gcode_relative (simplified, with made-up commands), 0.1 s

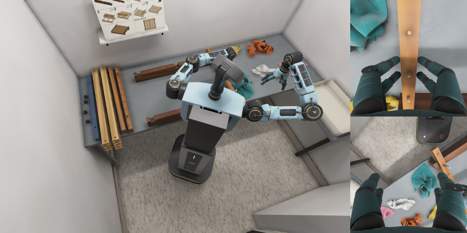R 362 -351 315, 0 0 -100, 0 100 0, 112, tips 19 -66 131, 19 66 131, -19 66 131, -19 -66 131. L 543 -38 96, 0 0 -100, -59 81 0, 34, tips 19 26 130, 19 -25 130, -19 -25 131, -19 26 130. Base. Camera -551 38 1245, 45 13 -88, 31 -95 2

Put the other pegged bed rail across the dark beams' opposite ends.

T2 G91 G1 X0.0 Y0.0 Z0.0 A0.0 B0.0 C0.0 S37.8
